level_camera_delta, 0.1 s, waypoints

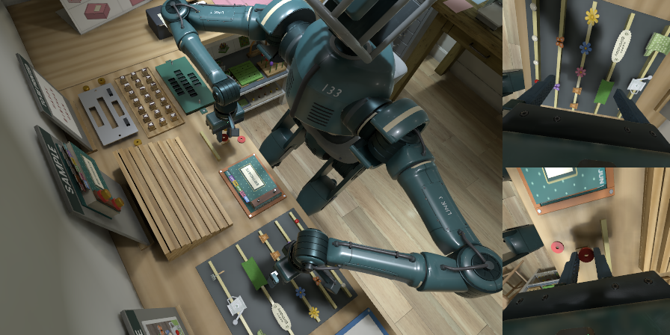R -11 876 609, -1 100 0, -84 -1 -55, 28. L 175 825 170, 0 100 0, -84 0 -54, 110. Base. Camera 936, 8 87 49, 100 -9 0

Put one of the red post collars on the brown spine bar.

R563495431500500500494 L500500500499499501500 B500500500
